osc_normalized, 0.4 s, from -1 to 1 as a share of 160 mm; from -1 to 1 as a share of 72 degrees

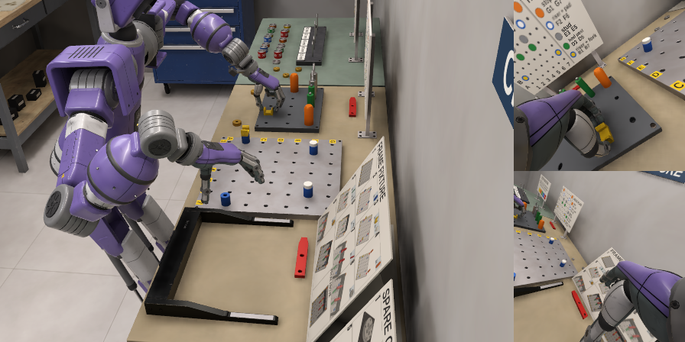R 388 -383 243, 14 10 -98, 81 56 17, 96, tips 15 -12 123, 21 106 124, 4 106 125, -13 107 122. L 357 395 27, 0 0 -100, -100 -1 0, 35, tips 15 -22 125, 23 -72 125, 6 -72 125, -10 -40 66. Base. Camera 626 -1335 924, -15 82 -55, 99 15 -6

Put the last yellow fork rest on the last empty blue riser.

[0.000, 0.000, 0.000, 0.000, 0.000, 0.000, -1.00, 0.000, 0.000, 0.000, 0.000, 0.000, 0.000, 0.000, 0.000, 0.000, 0.000, 0.000, 0.000, -0.003, -0.001, -0.040, 0.000, 0.000, 0.000, 0.45, -0.001, -0.003, -0.005, 0.001, 0.030, 0.000, 0.006, 0.009, 0.001, 0.000, 0.000, 0.000, 0.000, 0.000, 0.000]
